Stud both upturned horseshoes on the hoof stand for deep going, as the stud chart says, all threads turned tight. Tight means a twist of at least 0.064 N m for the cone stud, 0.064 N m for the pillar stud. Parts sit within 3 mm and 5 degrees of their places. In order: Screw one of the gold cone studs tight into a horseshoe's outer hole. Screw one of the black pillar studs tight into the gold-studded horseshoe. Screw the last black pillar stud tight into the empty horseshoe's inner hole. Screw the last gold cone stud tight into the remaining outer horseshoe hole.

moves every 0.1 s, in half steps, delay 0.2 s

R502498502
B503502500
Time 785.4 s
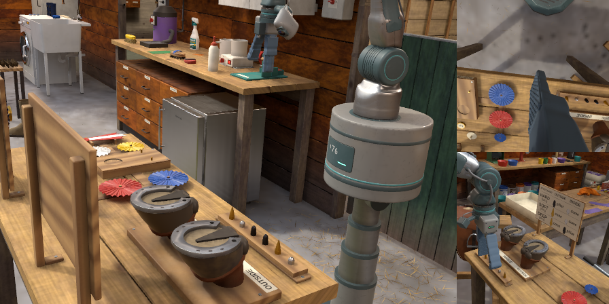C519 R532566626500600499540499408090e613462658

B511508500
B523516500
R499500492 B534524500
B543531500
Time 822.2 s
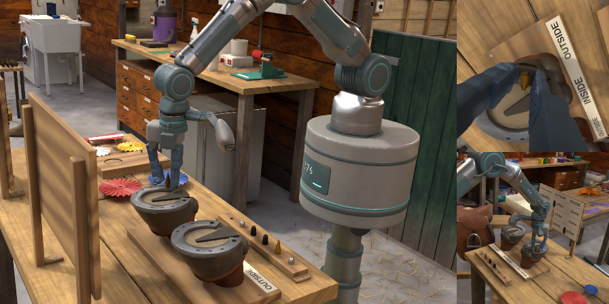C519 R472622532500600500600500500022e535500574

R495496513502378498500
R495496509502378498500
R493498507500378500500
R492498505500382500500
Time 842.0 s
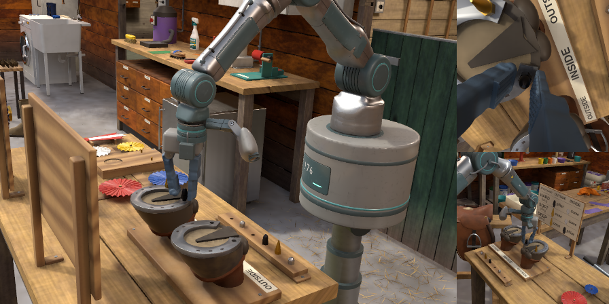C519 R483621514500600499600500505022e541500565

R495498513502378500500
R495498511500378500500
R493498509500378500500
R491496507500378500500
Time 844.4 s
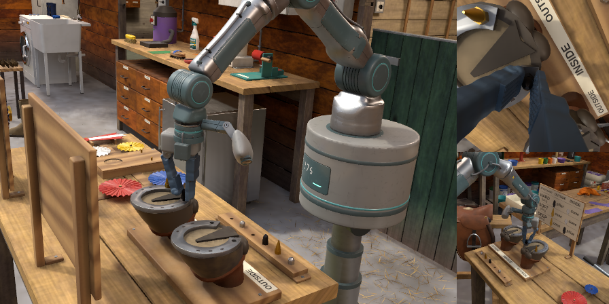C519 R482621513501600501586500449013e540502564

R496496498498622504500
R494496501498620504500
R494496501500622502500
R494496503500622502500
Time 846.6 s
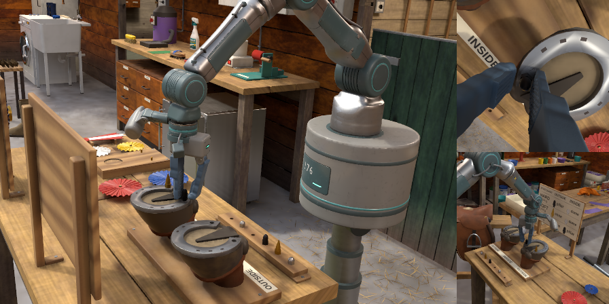C519 R479622514499600500406500534023e539503565

R498496496500416500500
R501498494500394500500
R505498493500380500500
R507498493500378500500
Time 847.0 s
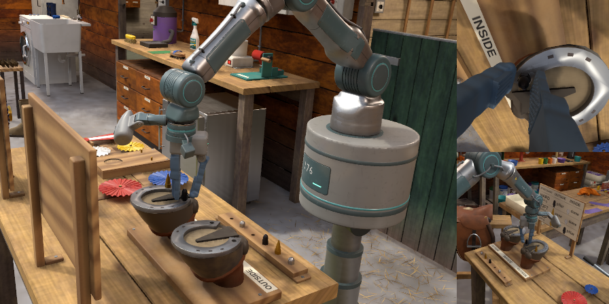C519 R478621513500600500402500481023e539504564

R509496493500378500500
R510496495500378498500
R510496499500376498500
R510498501500378498500
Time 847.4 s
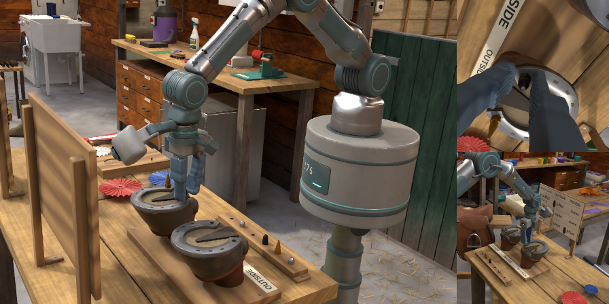C519 R480621511500600501452500412023e540504563

R512496503498378498500
R513498505500378498500
R511496509500378498500
R509496509500378498500
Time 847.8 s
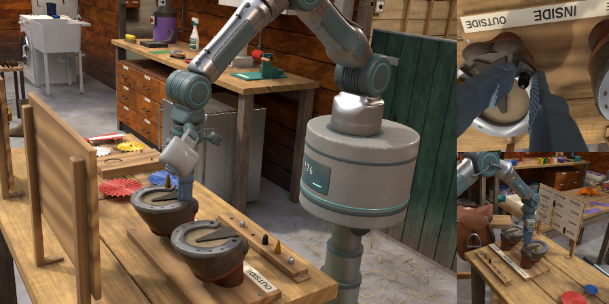C519 R482621511500600500537500407023e541503563

R507496511500378498500
R507498513500378498500
R505498514500378498500
R501498514500378500500
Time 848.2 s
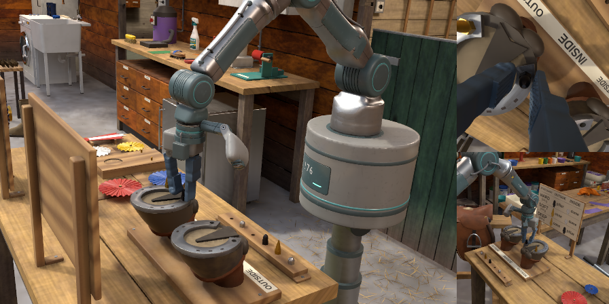C519 R483621513500600500595500469023e541501564

R499498512500378500500
R497496512502378500500
R495496513502378500500
R493496511502378498500
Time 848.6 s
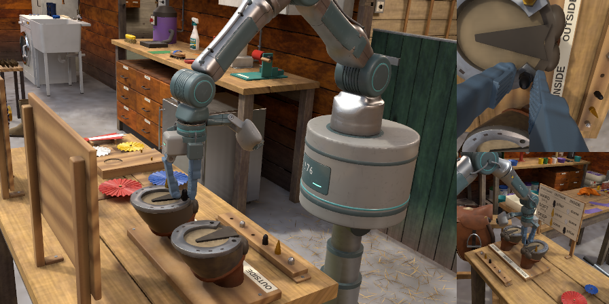C519 R483621515500600500585500553023e541500565

R491498509500378498500
R490498505500382500500
R494498503500402500500
R498496498500428500487
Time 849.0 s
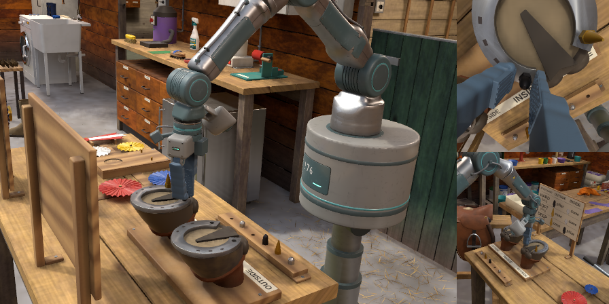C519 R481621516500600500514500599023e540501566

R500498498500462500500
R502498498500486502500
hold
R502496502500500500495
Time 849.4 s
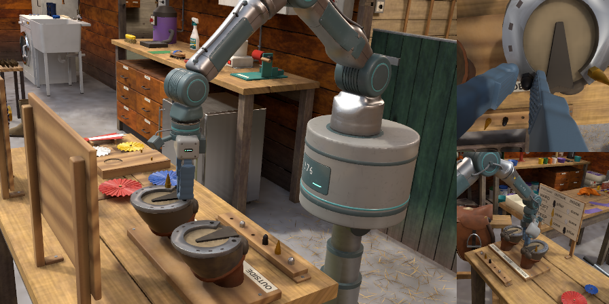C519 R480622516500600500480500598013e540502565

hold
hold
R502496502498502500504
hold
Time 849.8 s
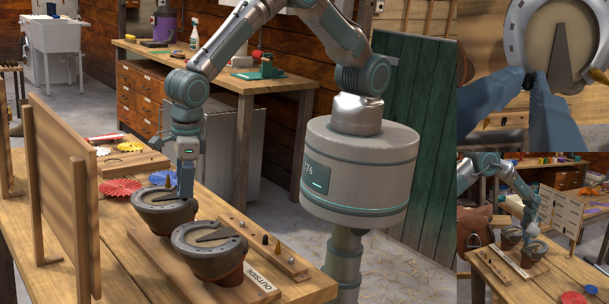C519 R480622515500600501480499598012e540502565

hold
R502496502498524500500
R504496502498552500500
R506496501498584502500
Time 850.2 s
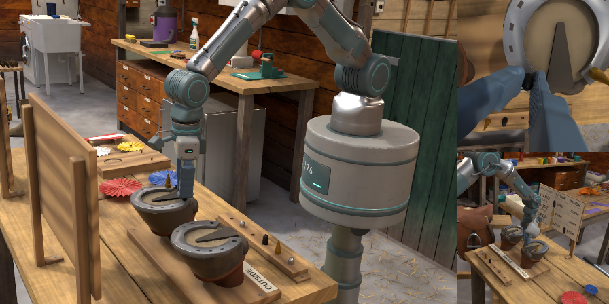C519 R480622516500600501486499599012e540502565

R508496499498606500500
R508496499498620500500
R508496497498622500500
R506496495498622500500
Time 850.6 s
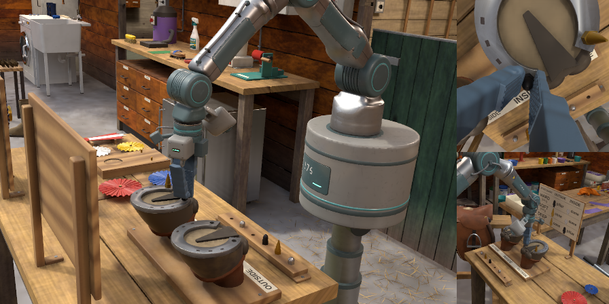C519 R482622515500600501554499584012e540501565

R506496495498622502500
R503496494496622502500
R501496494496622502500
R499496494498622502500
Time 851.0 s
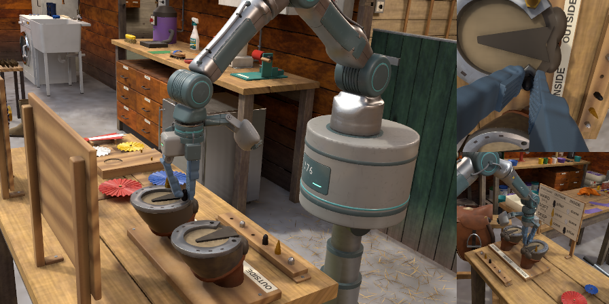C519 R482622514500600501599500513013e541502564

R497496494498622502500
R497496494498622504500
R496496496498622504500
R494496499498622504500
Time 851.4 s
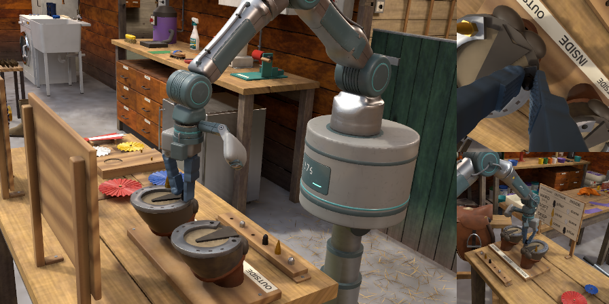C519 R482622513501600501573500432013e540503564

R494496499498622502500
R494496501500622502500
R494496503500622502500
R494496505500622502500
